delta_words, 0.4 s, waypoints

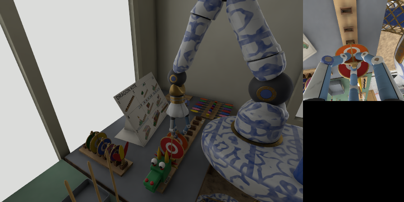R 100 458 558, 3 99 -16, 37 -16 -91, 16, tips 0 -16 146, 13 7 146, -15 9 147. Base. Camera 592, -2 46 89, 100 4 0

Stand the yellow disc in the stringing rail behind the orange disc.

R up 2 open 5t500498500i503502500m498501500
